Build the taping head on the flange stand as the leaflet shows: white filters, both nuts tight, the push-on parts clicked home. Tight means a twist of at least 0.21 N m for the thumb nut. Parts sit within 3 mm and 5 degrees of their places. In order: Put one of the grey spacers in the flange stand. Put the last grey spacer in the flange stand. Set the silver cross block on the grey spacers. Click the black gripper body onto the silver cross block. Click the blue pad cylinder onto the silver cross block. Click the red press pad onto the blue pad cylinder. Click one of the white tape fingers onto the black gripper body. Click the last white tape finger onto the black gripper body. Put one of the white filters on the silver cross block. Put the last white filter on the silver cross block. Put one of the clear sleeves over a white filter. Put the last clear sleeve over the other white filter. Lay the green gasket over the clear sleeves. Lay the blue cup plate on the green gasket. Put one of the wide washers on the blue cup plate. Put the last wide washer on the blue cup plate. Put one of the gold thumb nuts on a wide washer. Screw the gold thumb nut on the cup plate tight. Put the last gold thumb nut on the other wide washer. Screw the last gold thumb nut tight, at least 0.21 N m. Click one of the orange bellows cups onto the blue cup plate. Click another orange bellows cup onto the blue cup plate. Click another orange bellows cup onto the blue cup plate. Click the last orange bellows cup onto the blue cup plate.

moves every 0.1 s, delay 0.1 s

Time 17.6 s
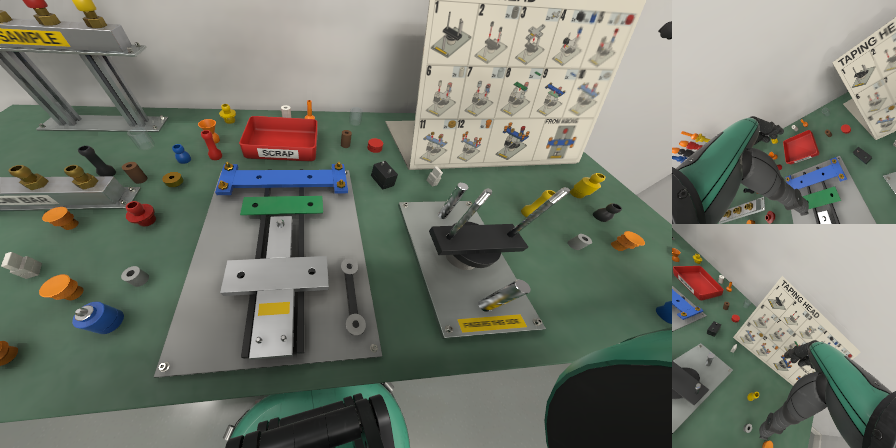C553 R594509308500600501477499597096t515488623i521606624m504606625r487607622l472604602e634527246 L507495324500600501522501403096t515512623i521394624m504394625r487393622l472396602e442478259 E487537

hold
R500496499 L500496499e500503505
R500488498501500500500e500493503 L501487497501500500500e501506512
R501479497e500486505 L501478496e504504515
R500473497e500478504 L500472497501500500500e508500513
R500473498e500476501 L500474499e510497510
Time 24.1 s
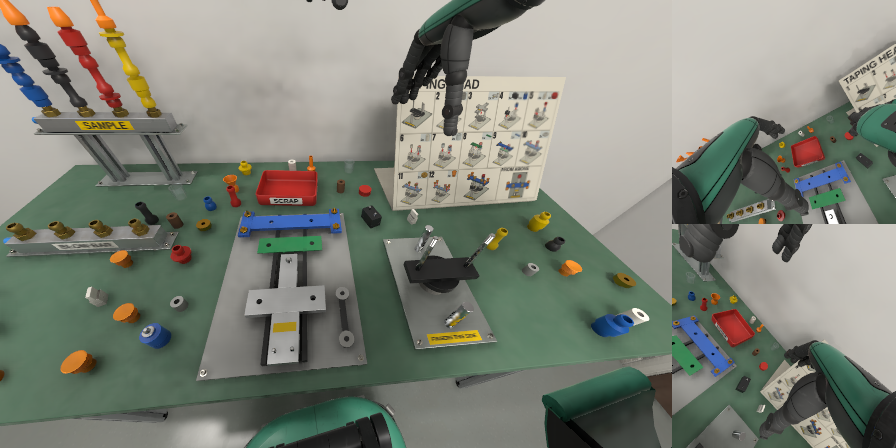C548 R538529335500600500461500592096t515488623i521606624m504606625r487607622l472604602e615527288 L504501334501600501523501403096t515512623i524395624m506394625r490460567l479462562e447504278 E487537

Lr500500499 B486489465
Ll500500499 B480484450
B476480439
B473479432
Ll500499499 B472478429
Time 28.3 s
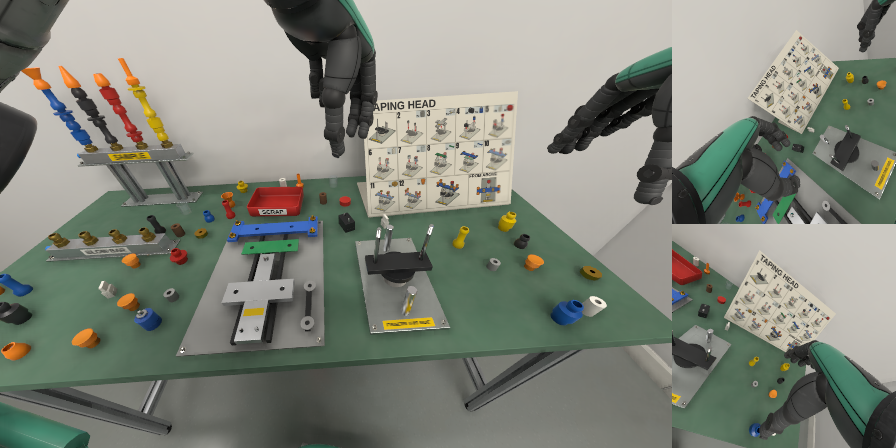C541 R580532310500600500503500600096t515488623i521606624m504606625r487607622l472604602e629530234 L502529319501600501454501411044t515484624i524425626m506423625r490460566l479461560e413518295 E512531

L455530495499508501500t500499500i500501500m500501500r500499500l501500500
L455530495499508500500t500501500i500498500r500500501
L455529495500508500500t500504500r500500501l500500501
L455530495499508501500i500498500
L456530495499507501500
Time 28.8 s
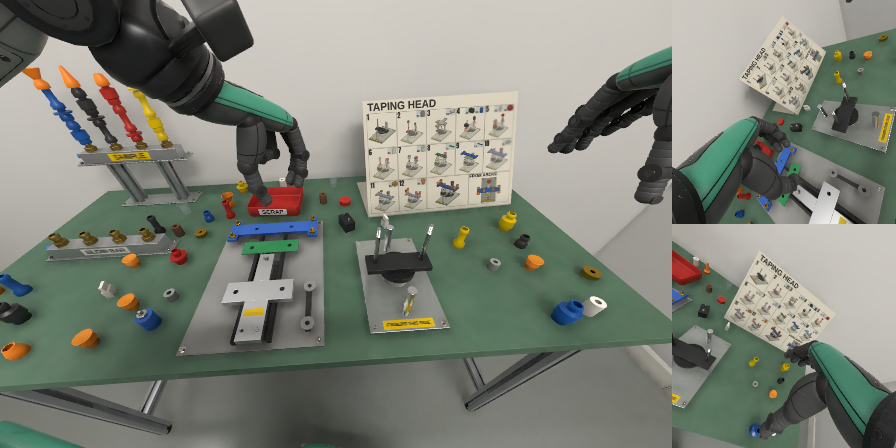C541 R580532310500600500503500600096t515488623i521606624m504606625r487607622l472604602e629530235 L481543317501600501443501418042t515482624i524425625m506425625r490460566l479461560e389531273 E512531

L456530495499507500500
L456530495500508500500
L456530495500508500500
L456531495499508501500
L456531495499508500500
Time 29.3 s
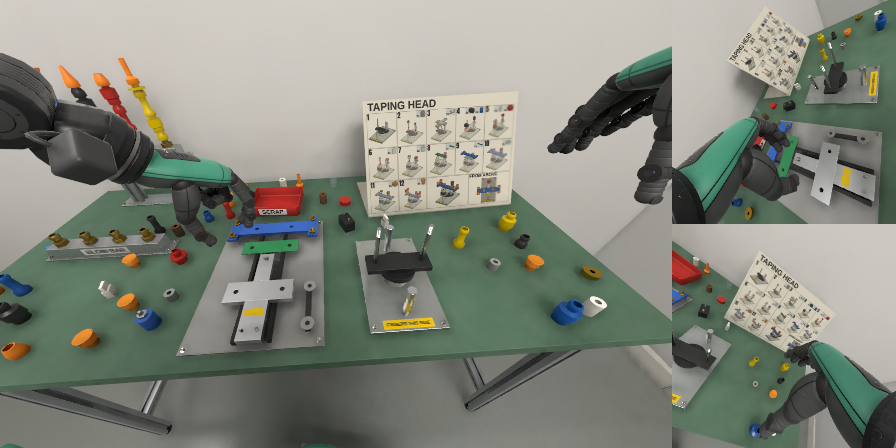C541 R580532310500600500503500600096t515488623i521606624m504606625r487607622l472604602e629530235 L457560315501600501432501426042t515482624i524425625m506424625r490460566l478461560e378532241 E512531

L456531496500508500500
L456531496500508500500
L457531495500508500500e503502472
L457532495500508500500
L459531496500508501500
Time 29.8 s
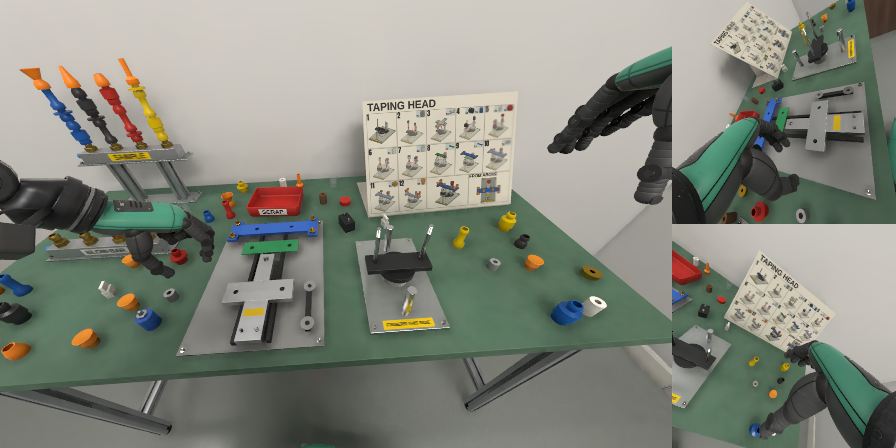C541 R580532311500600500504500600096t515488623i521606624m504606625r487607622l472604602e629530235 L432579313501600501422501438042t515482624i524425625m506424625r490460566l478461560e379532222 E512531

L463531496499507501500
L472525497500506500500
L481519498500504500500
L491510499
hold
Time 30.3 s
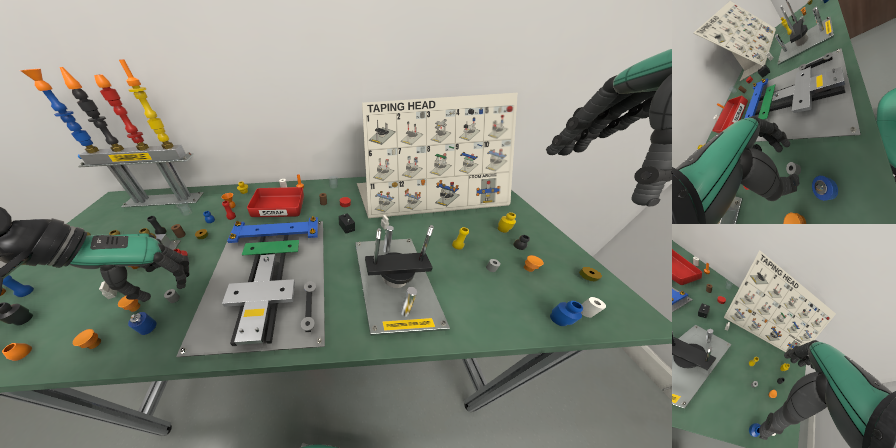C541 R580532311500600500504500600096t515488623i521606624m504606625r487607622l472604602e629530234 L419590312501600500417501445042t515482624i524425625m506424625r490460566l478461560e379532220 E512531

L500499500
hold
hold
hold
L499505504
